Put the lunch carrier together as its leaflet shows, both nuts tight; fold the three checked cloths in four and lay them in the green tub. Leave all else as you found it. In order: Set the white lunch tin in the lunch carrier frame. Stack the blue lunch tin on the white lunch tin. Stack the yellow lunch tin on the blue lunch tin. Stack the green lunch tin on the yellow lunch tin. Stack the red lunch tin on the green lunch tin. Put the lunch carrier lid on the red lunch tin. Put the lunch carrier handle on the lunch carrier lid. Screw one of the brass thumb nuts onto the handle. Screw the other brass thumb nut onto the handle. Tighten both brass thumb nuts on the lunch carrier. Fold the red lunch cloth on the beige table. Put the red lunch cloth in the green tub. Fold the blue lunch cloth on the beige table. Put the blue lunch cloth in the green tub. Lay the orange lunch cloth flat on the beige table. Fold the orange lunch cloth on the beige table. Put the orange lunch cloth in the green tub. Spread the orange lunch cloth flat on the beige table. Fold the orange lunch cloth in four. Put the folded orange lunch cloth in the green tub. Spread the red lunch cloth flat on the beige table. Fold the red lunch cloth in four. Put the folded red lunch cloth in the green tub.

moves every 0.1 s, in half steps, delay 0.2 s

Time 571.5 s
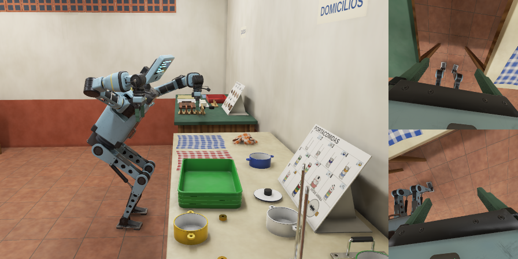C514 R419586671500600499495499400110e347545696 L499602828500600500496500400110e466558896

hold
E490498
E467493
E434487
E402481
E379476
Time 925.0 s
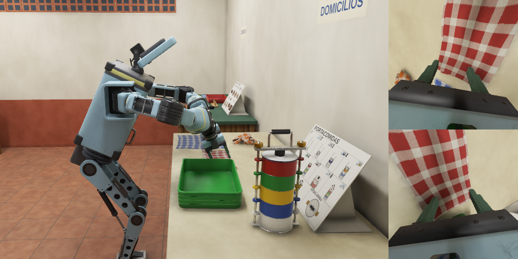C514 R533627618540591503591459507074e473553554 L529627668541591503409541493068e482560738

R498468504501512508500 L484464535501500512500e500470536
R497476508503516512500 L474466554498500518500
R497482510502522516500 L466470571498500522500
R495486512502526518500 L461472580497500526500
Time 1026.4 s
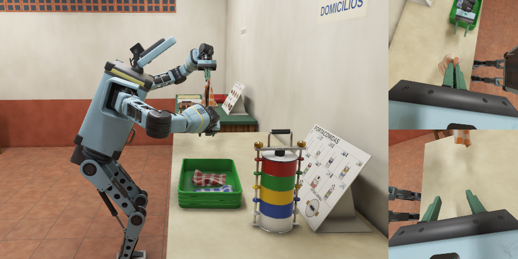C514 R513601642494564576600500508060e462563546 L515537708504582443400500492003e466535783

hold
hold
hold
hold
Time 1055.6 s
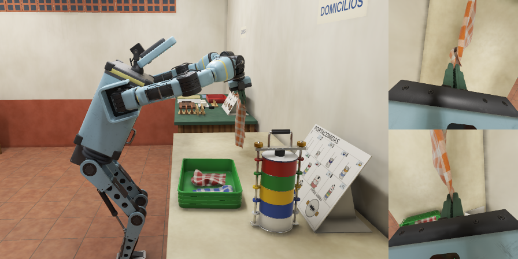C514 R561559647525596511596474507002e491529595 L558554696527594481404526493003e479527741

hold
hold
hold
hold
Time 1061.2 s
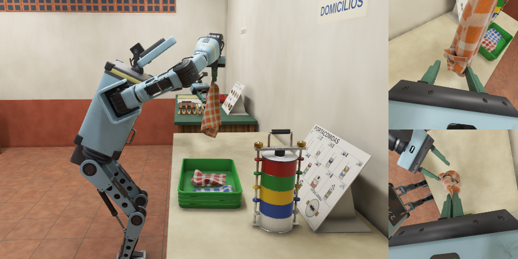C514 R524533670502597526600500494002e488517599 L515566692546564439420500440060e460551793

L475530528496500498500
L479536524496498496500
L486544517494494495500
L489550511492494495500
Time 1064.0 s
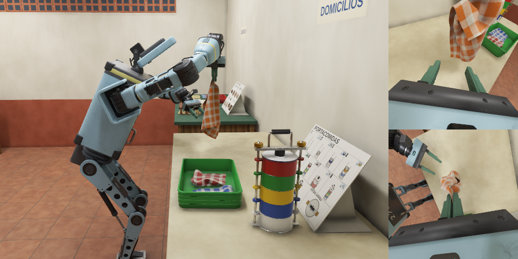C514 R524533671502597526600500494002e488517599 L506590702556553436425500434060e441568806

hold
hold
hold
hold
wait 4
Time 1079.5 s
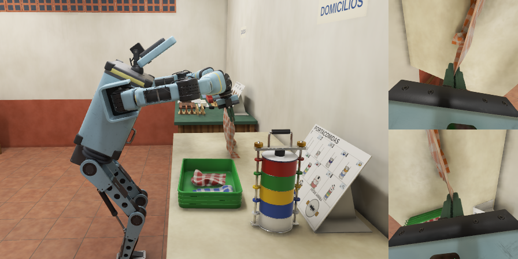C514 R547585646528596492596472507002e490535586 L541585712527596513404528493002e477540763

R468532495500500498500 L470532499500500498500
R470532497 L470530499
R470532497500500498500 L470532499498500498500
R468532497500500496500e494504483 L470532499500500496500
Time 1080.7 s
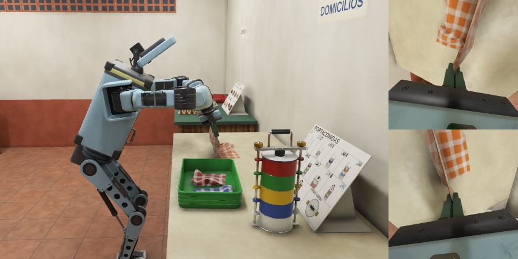C514 R526605644536593492593465507002e487543575 L521606711534593513407535493002e473549774

R468530497500500496500 L468530499501500494500
R468528497501500494500 L468530499501500494500
R468530497501500494500 L468530499501500494500
R468530497501500494500 L468530499501500494500
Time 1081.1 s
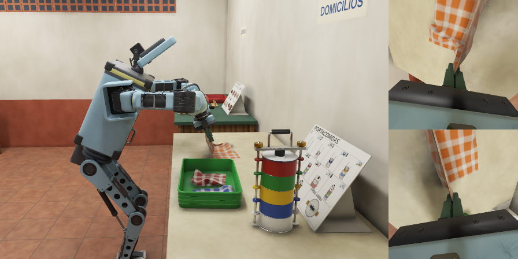C514 R520611644539592493592462507002e487546574 L515612710537592513408539493002e472552776

R468528497501500494500 L468530499501500494500
R466530496501500494500 L468528499501500494500e498512502
R466528496501500494500 L468528499501500494500e498512502
R466528496500500496500 L466528498501500494500e498516502
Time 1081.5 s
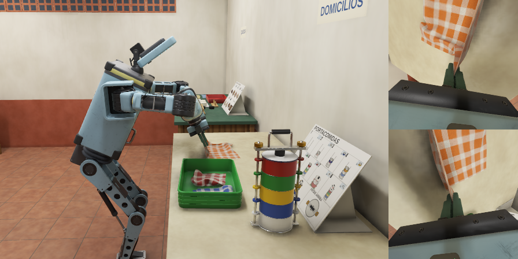C514 R513618643543590493590457507002e487550573 L508618709542590514410543493002e471556777

R466528496501500494500 L466528498501500494500
R464526496501500494500 L466526496501500494500
R462524496499500494500 L464526496501502494500
R464524496499500494500e503518508 L464524498501502494500
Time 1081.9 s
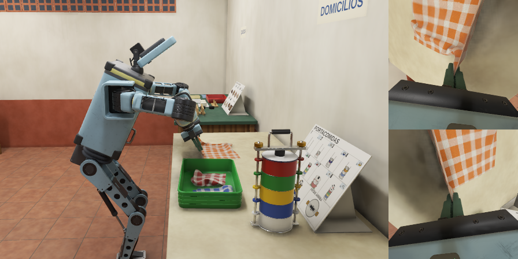C514 R504624643548588494588453506002e486556573 L499625709546588514412547493002e471561776

R466522496501500494500e501520508 L464522498501500494500
R468520499501500494500e503518508 L468520499499500494500
R470518497500500496500 L472518499500500496500
R480514498500500498500 L480512500500500496500
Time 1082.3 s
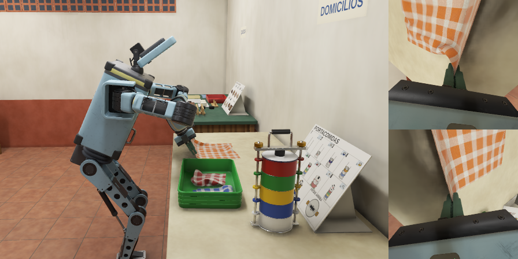C514 R498629642551586493586449507002e487559574 L492629708550586514414551494002e471565776

R488510499500500498500 L488508499
L494506499
hold
hold
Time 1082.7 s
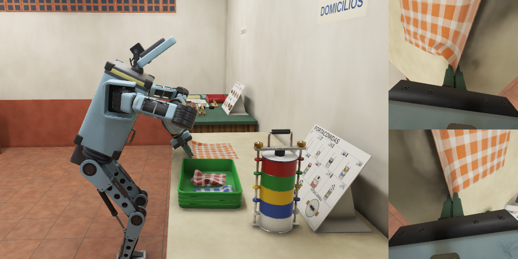C514 R494631642553584494585447506002e487562576 L489632708552585514415553494002e470568775

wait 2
R496498498500500500531 L498496500500500498531
R494496497 L496494502
R494496499 L496496500500500500500
R496496502 L496498500
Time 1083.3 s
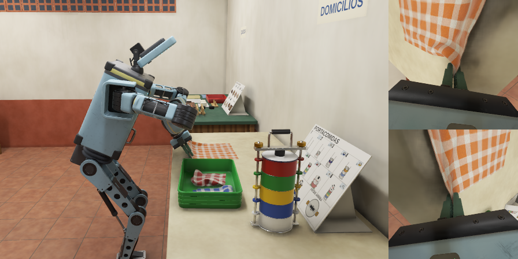C514 R493631642553584494585447506018e487562575 L488631708552584514416553494020e470568775

R496496502 L496496500
R494494501 L494494497
R490488501 L488486497
R486480501 L482480496
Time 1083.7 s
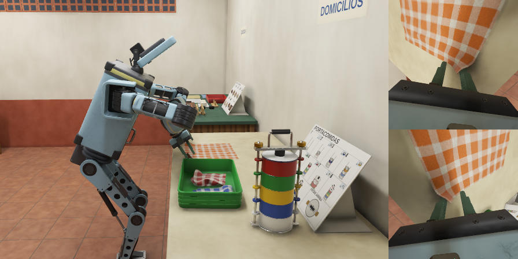C514 R492630642553584494585447506033e487562576 L487631708552584514415553494033e471568775

R480474502 L480476496
R479474504 L481472494
R488484503 L484470494500500504500
L492474495497500506500e504480498
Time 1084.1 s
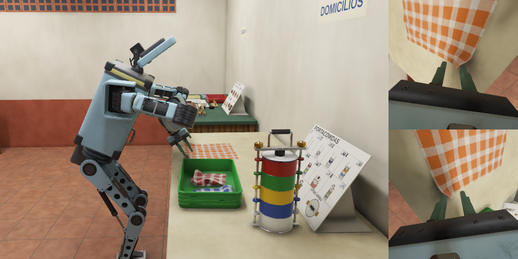C514 R489626642553584494584447506033e487561576 L484627707552584514415553494033e471567774

L498484498
hold
hold
hold
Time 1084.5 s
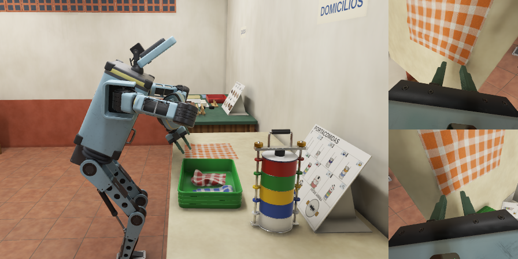C514 R488624642553584494585447506033e488561577 L482621706550586513414551493033e472564773

R504500500500500502500 L504500498500500502500
R508496503501500506519 L510498497498502504519
R515492508503498510500 L519496496495502508500
R523490510503498514500 L524494497495502514500
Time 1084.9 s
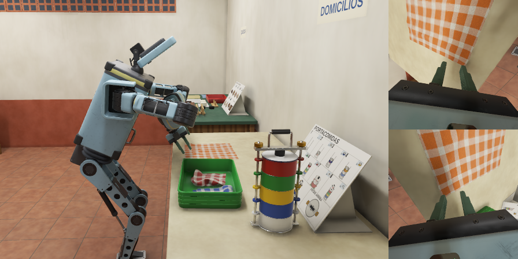C514 R488624643552585494585448506034e488561577 L483621706549586513414550493033e472564774

R531488513504496519500 L533494495494502517500
R535486516506496523500 L539492494492504519500
R537486514506496523500e495470489 L541492492492504519500
R537488514506498521500e497476492 L541494494492502517500
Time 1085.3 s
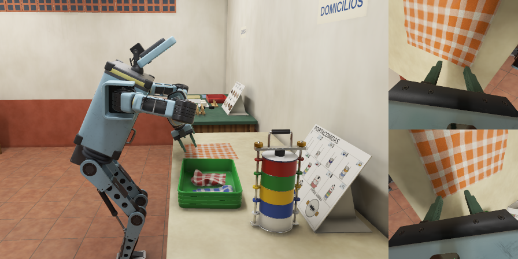C514 R495621645539592498592461507052e486555573 L490620705538592507408538493052e470561778

R539492512504498521500 L540500498494502517500
R539502508502498520500 L542506500496502518500
R542508506502500518500 L542510500496500518500
R542512504500500518500 L542512500496500518500
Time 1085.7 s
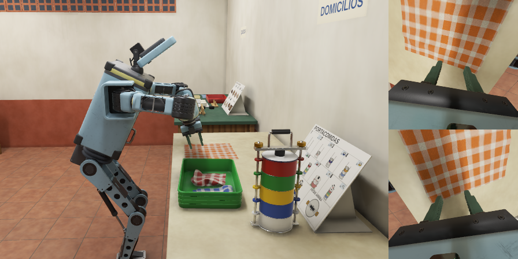C514 R503620648524597501597476508052e486552572 L499620704525597503403525493052e470560778

R542514504498500518500 L542514502498500518500
R542516502498500518500 L542514504498500518500
R542516502498500516500 L542514504498500518500
R538516502499500514500 L538516504500500516500
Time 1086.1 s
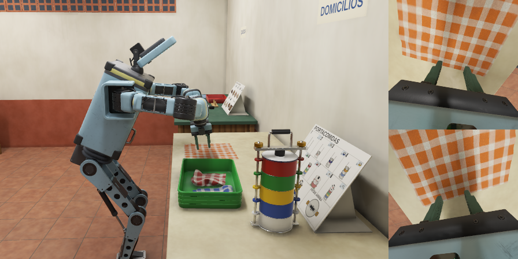C514 R512623649510599500599490508052e488554576 L508623705511599501401511492052e472561775

R530520503499500512500 L530520501501500512500
R522524502499500510500 L522524500499500508500e508506483
R512524501 L512524501
R504522500e502504504 L504522502
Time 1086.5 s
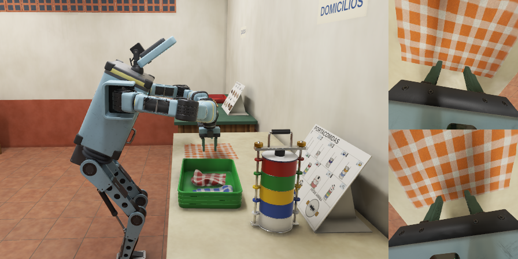C514 R519627649500600499600500508052e490557581 L515627705500600500400500493052e474563770

R500514500 L500514500500500500500
R500508500 L500510500
R500506500
L500502500
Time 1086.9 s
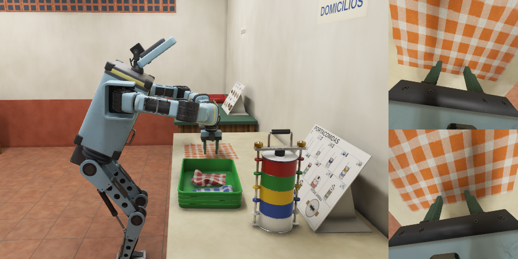C514 R520630649500600499600500508052e490557581 L515630705500600500400500492052e474564769

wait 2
L500502500
R500504500 L500504500
R502508500 L500508500
R502510500 L498512500
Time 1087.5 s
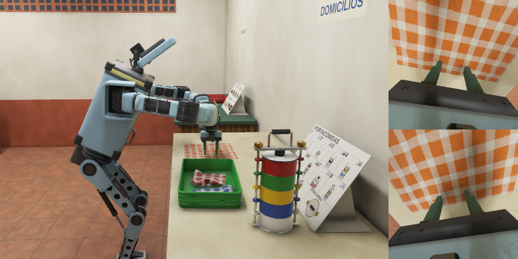C514 R520631649500600499600500508052e490558582 L515631705500600500400500492052e474565769

R502512500 L498514500
R502514500 L498516500
R502514500 L498516500
R502512500 L498514500
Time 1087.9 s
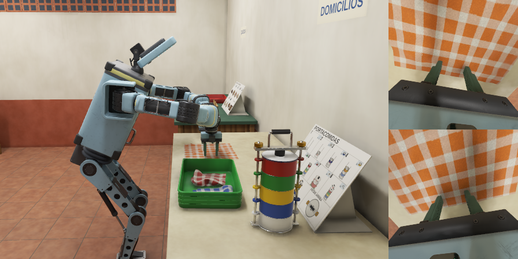C514 R520634649500600499600500508052e490559582 L515634705500600500400500492052e474567769

L498508500
R500504500 L498504500
L500502500
hold
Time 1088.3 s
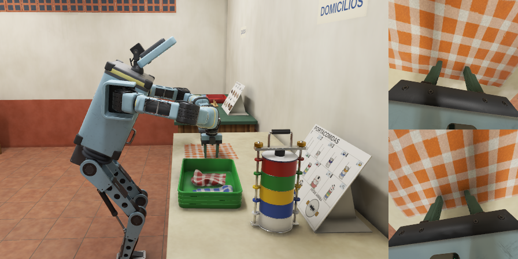C514 R520635649500600499600500508052e490560582 L515636705500600500400500492052e474568769

hold
hold
L500502500
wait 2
R500504500502500502490 L502502500500500500490
R500504500502500502490 L502502500500500500490
R500504498500500500490 L500502500500500500490
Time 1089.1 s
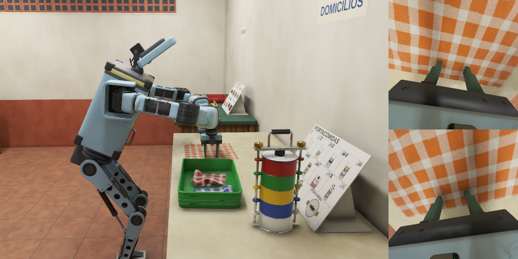C514 R520635649500600499600500508052e490560582 L515636705500600500400500492052e474568769

hold
R498504500500500502503
R498504500500500502494 L500502500500500500493
R500504498500500500490
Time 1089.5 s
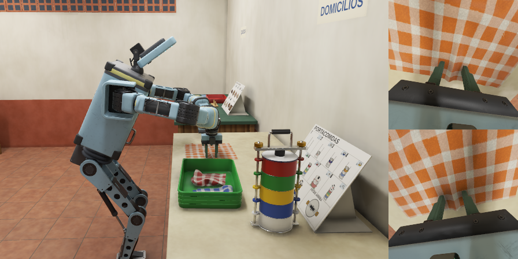C514 R521635649500600500600500508041e490560582 L515636705500600500400500492042e474568769

hold
R498504500500500502503
R498504500500500502493 L502502500500500500492
R500504500500500500490
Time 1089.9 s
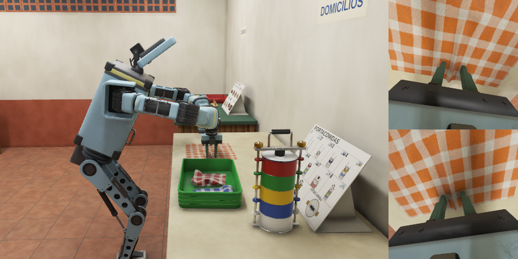C514 R521635649500600500600500508034e490560582 L515636705500600500400500492035e473568769

hold
hold
R498504498500500502493 L500502500500500500493
hold
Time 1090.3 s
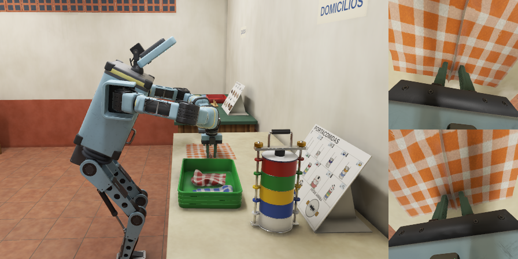C514 R520635649500600500600500508027e490561582 L515636705500600500400500492027e474568769

hold
hold
R500504500500500500492 L502502500500500500492
hold
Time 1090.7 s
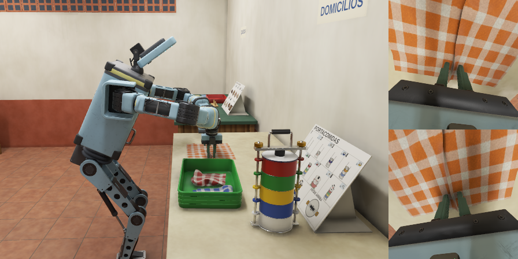C514 R520635649500600500600500508020e490561582 L515636705500600500400500492020e474568769

L500502500
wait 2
R498504500500500502495 L500502500500500500495
hold
R500504498500500500503 L500502500500500500504
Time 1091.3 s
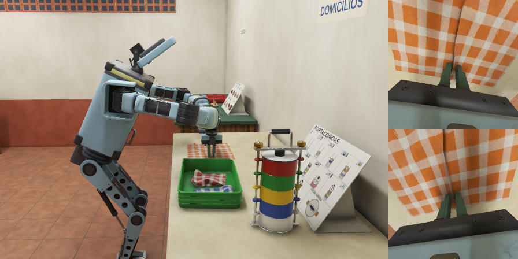C514 R520635649500600500600500508006e490561582 L515636705500600500400500492005e474568769

hold
hold
R500504500500500500495 L502502500500500500495
hold
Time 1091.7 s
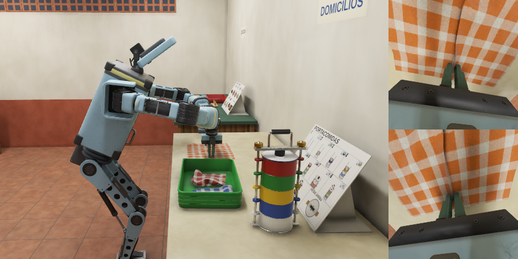C514 R520635649500600500600500508008e490561582 L515636705500600500400500492008e473568769

L500502500
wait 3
R500498500 L500498500
R500494500 L500492500
R500482500 L502480500
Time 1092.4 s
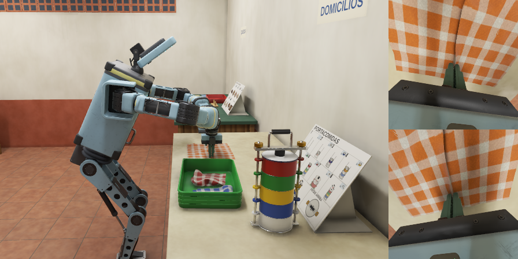C514 R520635649500600500600500508002e490560582 L515636705500600500400500492002e473568769

R500472498 L502470500
R500464498 L500462500
R500460500 L500458500
R500456500 L502456500e502474504
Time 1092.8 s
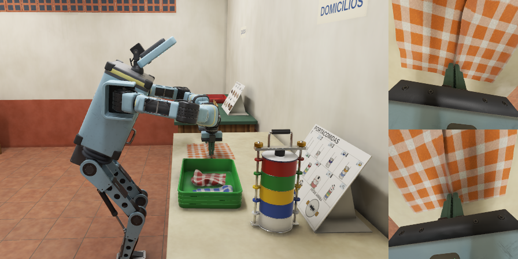C514 R520630649500600500600500507002e490558581 L515630705500600500400500492002e474565770

R500458500 L502458500e502472502
R504458500 L504458500e502476502
R506458501 L506458501e504478498
R510456499 L510458501
